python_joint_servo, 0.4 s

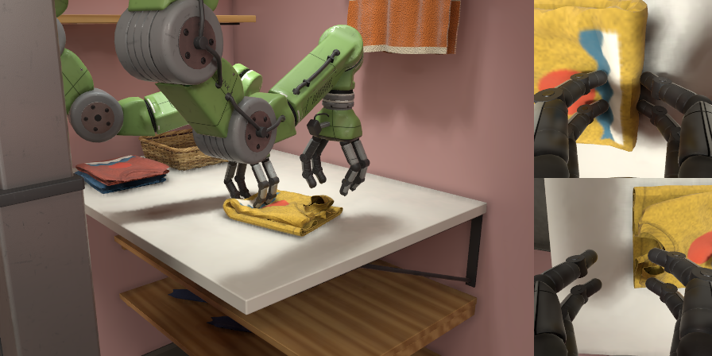R joints -8 -16 46 85 117 154 23, 439 -137 895, 0 4 -100, -18 98 4, 53, tips 18 -35 147, 18 35 147, -18 34 146, -18 -34 146. L joints -19 -20 40 84 140 126 75, 406 64 820, 2 -10 -100, -16 98 -10, 34, tips 18 25 146, 18 -25 146, -18 -25 146, -18 24 147. Torso joints 750. Base. Camera -351 -797 1193, 66 70 -27, 73 -68 -1
right.servo_j([-0.137, -0.273, 0.811, 1.477, 2.046, 2.695, 0.408])
right.gripper.move(0.053)
right.move_thumb(0.018, -0.035, 0.147)
right.move_index(0.018, 0.035, 0.147)
right.move_middle(-0.018, 0.034, 0.146)
right.move_ring(-0.018, -0.034, 0.146)
left.servo_j([-0.329, -0.347, 0.692, 1.468, 2.451, 2.202, 1.303])
left.gripper.move(0.034)
left.move_thumb(0.018, 0.025, 0.146)
left.move_index(0.018, -0.025, 0.146)
left.move_middle(-0.018, -0.025, 0.146)
left.move_ring(-0.018, 0.024, 0.147)
torso.move(0.750)
base.move(0.000, 0.000, 0.000)

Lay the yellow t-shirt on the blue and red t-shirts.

right.servo_j([-0.137, -0.273, 0.811, 1.475, 2.045, 2.695, 0.407])
right.move_thumb(0.018, -0.034, 0.147)
right.move_index(0.018, 0.034, 0.146)
right.move_middle(-0.018, 0.035, 0.146)
left.servo_j([-0.350, -0.333, 0.684, 1.457, 2.448, 2.198, 1.325])
left.gripper.move(0.022)
left.move_thumb(0.018, 0.019, 0.147)
left.move_index(0.018, -0.018, 0.147)
left.move_middle(-0.018, -0.019, 0.147)
left.move_ring(-0.018, 0.016, 0.147)
